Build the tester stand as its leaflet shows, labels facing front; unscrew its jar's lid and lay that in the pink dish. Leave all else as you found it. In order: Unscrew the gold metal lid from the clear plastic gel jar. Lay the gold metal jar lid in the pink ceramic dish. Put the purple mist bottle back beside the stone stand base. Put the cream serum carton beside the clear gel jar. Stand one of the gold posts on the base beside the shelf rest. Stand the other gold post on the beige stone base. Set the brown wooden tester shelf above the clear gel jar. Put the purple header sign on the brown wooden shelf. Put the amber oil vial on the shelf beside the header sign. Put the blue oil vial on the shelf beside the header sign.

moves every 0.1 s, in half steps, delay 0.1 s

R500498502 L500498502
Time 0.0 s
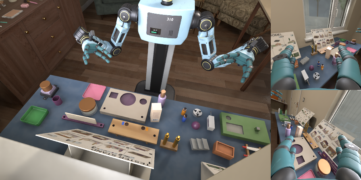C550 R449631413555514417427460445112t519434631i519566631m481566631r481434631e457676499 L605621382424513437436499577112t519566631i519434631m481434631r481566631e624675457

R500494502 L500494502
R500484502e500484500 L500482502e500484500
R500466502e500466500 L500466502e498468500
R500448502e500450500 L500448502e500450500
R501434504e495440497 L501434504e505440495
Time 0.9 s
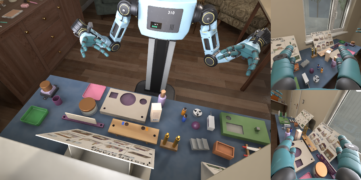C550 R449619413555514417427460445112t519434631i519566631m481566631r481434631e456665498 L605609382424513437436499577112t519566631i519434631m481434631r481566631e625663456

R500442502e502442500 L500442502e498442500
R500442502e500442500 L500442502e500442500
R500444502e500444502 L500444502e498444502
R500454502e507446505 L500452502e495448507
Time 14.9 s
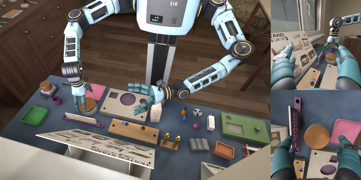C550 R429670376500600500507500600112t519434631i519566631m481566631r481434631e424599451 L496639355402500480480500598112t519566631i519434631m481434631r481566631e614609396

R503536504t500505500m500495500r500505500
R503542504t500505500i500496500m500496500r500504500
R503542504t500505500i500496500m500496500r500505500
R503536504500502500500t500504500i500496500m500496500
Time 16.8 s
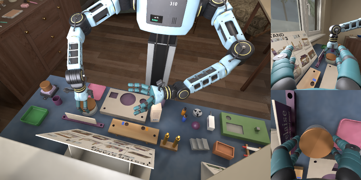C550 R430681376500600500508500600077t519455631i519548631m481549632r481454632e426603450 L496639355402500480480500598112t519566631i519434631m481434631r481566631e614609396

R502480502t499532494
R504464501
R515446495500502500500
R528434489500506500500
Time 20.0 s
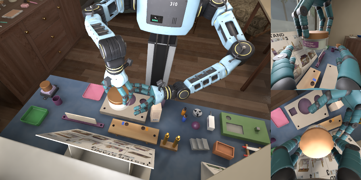C550 R480626352500600500579501438076t519456631i519548631m481549632r481455631e454582423 L496639355402500480480500598112t519566631i519434631m481434631r481566631e614609396

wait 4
R499498504
R499498506
hold
hold
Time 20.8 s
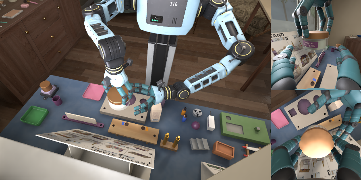C550 R480626352500600500578500437076t519456631i519548631m481549632r481455631e454582423 L496639355402500480480500598112t519566631i519434631m481434631r481566631e614609396

hold
Ri501448487m501449488r501549486 L475498499
L450496493
L431496491
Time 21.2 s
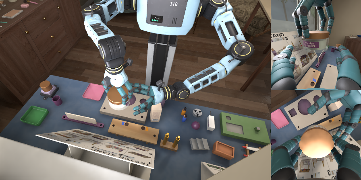C550 R480626352500600500578500437076t519456631i519548631m481549632r481455631e453582423 L494639355402500480480500598112t519566631i519434631m481434631r481566631e613609396

R498498502500502500500 L429496491
L440498495
L455498496
L473498499
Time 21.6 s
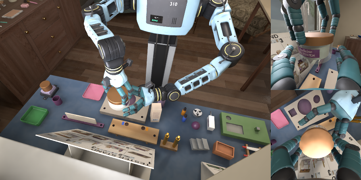C550 R480626352500600500577500437076t519456631i519548631m481549632r481455631e453582423 L484639353402500480480500598112t519566631i519434631m481434631r481566631e603610395

Ri501448487m501449488r501549486
Ri501448487m501449488r501549486
Ri501448487m501449488r501549486 L500498502
Ri501448487m501449488r501549486
Ri501448487m501449488r501549486
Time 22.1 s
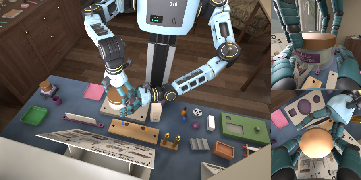C550 R480626352500600500577500437076t519456631i519548631m481549632r481455631e454582423 L481639352402500480480500598112t519566631i519434631m481434631r481566631e599610394

Ri501448487m501449488r501549486 Lt500494500i500506500m500506500r500494500
Ri501448487m501449488r501549486 Lt500488500i500512500m500512500r500488500
Ri501448487m501449488r501549486 Lt500488500i500512500m500512500r500488500
Ri501448487m502449488r501549486 Lt500489500i500511500m500511500r500489500
Ri502448487m502449488r501549486 Lt500489500i500511500m500511500r500489500
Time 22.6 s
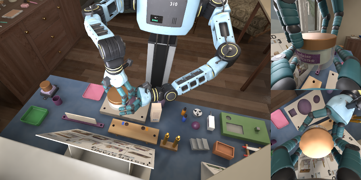C550 R480626352500600500577500437076t519456631i519548631m481549632r481455631e454582423 L481639352402500480480500598093t519554631i519445631m481445631r481555631e599610394

Ri502448487m502449488r502549486 Lt500489500i500499500m500511500r500489500
Ri502448487m502449488r502549486 Lt500502500m500511500r500489500
Ri502448487m502449488r502549486 Lm500511500r500489500
Ri502448487m502449488r502549486 Lm500511500r500489500
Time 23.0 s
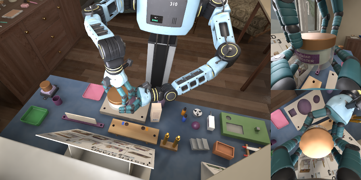C550 R480626352500600500577500437076t519456631i519548631m481549632r481455631e454582423 L481639352402500480480500598091t519551631i519444631m481457631r481543631e599610394

Ri502448487m502449488r502549486 Lt500491501i500511502m500507500r500493500
Ri502448487m502449488r502549486 Lt500477499i500532500m500524495r500476495
Ri502448487m502449488r502549486 Lt500464495i500551492m500539486r500461486
Ri502448487m502449488r502549486 Lt500463494i500555489m500539484r500461484
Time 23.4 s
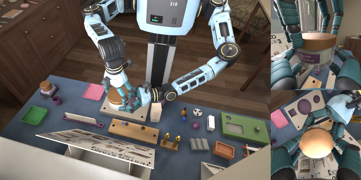C550 R480626352500600500577500437076t519456631i519548631m481549632r481455631e454582423 L481639352402500480480500598086t519549631i519447632m481474630r481526630e599610394

Ri502448487m502449488r502549486 Lt500460491i500558485m500528486r500472486
R501496506500496500500i502448487m502449488r502549486 Lm500511495r500489495
R501496506500482500500t499532495i502448487m502449488r502549486
R501496504500462502500i502448487m502449488r502549486 Lt500461492
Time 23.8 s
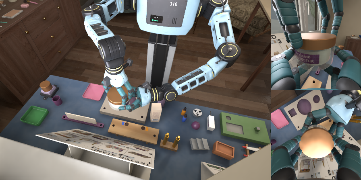C550 R480626352500600500578500437076t519456631i519548631m481549632r481455631e454582423 L481639352402500480480500598084t519547630i519447631m481494623r481506623e599610395

R501496504500438502500i502448487m502450488r502549486 L502500502
R501496504500414502500i502448487m502449489r502549486
R501496506500388500500i502448487m502450489r502549486
R501496506500370500500i502448487m502450489r502549486
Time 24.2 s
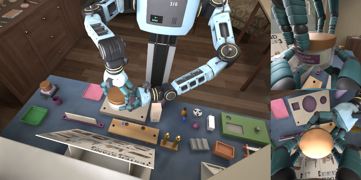C550 R480626352500600500593500464076t519456631i519548631m481549632r481455631e454582423 L481639352402500478478500598084t519548630i519447631m481494624r481506624e600611395

R501496506500358500500i502448487m502449488r502549486
R501496506500352500500i502448487m502449488r502549486
R501496506502352502500i502448487m502449488r502549486
R501496506502352502500i502448487m502449488r502549486 L502500502
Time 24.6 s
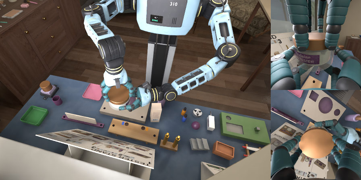C550 R480626352500600500593500536076t519456631i519548631m481549632r481455631e453582423 L481639352402500479479500598084t518548630i519447631m481494624r481506624e600611395

R501496506500352502500i502448487m502449488r502549486
R501496506500352500500i502448487m502449488r502549486
R501496506500352500500i502448487m502449488r502549486
R501496506502352500500i502449487m502449488r502549486 L502500500
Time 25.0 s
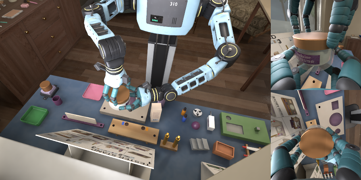C550 R480626352500600500540500592076t519456631i519548631m481549632r481455631e453581423 L481639352402500480480501598084t518548630i519448631m481494624r481506624e599611395

R501496506500352500500i502449487m502450488r502549486
R501496506500352500500i502449487m502450488r502549486
R501496506500352500500i502449487m502450488r502549486
R501496506500352502500i502449487m502450488r502549486
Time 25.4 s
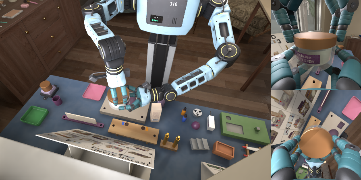C550 R480626352500600500464500593076t519456631i519548631m481549632r481455631e454581423 L481640352402500480480501598084t518548630i519448631m481494624r481506624e599611395

R499496506500352502500i502449487m502450488r502549486 L502500500
R499496506500352502500i502449487m502450488r502549486
R499496506500352500500i502449487m502450488r502549486 L504500499
R499496506500352500500i502449487m502450488r502549486
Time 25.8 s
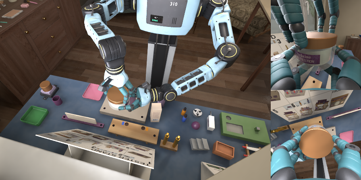C550 R480626352500600500408500540076t519456631i519548631m481549632r481455631e454581423 L481640352402500480480501598084t518548630i519448631m481494624r481506624e599611395

R499496506500352500500i502449487m502450488r502549486
R499496506500352502500i502449487m503450488r502549486 L504500501
R499496506500352502500i502449487m503450488r502550486
R499496506500352502500i503449487m503450488r502549486
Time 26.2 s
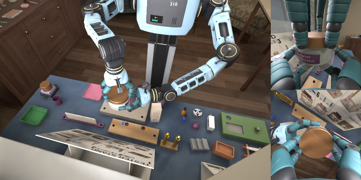C550 R480626352500600500407500463076t519456631i519548631m481549632r481455631e453581423 L481640352402500480480501598084t518548630i519448631m481494624r481506624e599611395

R499496506500354502500i503449487m503450488r503549486 L504500501
R499496504500356500500i503449487m503450488r503549486
R499496504500366500500i503449487m503450488r503549486
R499496504500384500500i503449487m503450488r503549486
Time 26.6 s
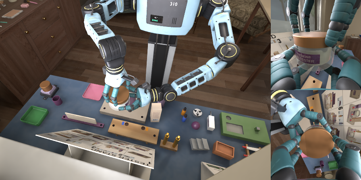C550 R480626352500600500460500408076t519456631i519548631m481549632r481455631e453581424 L481640352402500480480501598084t518548630i519448631m481494624r481506624e599611395

R499496504500420502500i503449488m503450489r503549486 L505500503i500556487m500511494r500489494
R499496504500454502500i503449488m503450489r503549486
Ri503449488m503450489r503549486
Ri503449488m503450489r503549486
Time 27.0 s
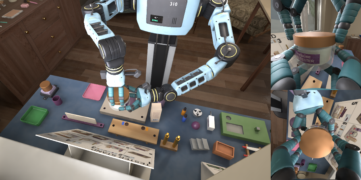C550 R480626352500600500502500400076t519456631i519548631m481549632r481455631e453581424 L481640352402500480480500598084t518548630i519447631m481494624r481506624e599611395

Ri503449488m503450489r503549486
Ri503449488m503450489r503549486
Ri503449488m503450489r503549486 L501498504500500500500
Ri503449488m503450489r503549486
Ri503449488m503450489r503549486
Ri503449488m503450489r503549486 L503498504
Ri503449488m503450489r503549486 L501498504500500500500
Ri503449488m503450489r503549486
Ri503449488m503450489r503549486
Ri503449488m503450489r503549486 Lm500510494r500490494
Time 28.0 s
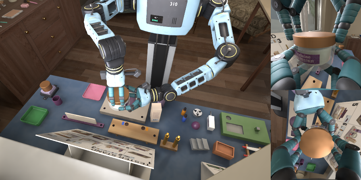C550 R480626352500600500504500400076t519456631i519548631m481549632r481455631e453581424 L481640352402500479479501598084t519548630i519447631m481494624r481506624e599611395

Ri503449488m503450489r503549486 Lt500463494i500554489
Ri503449488m503450489r503549486 L505498503t500481499i500527499m500504497r500496497
Ri503449487m503450488r503549486 L505500503t500501500i500499500m500498500r500502500
Ri503449488m503450489r503549486 L507500503502502502500t500502500i500498500m500495500r500505500
Ri503449488m503450489r503549486 Lt500504500i500496500m500494501r500506501
Ri503449488m503450489r503549486 Lt500510500i500490500m500478505r500522505
Ri503449487m503450488r503549486 Lt500516500i500488500m500452508r500548508
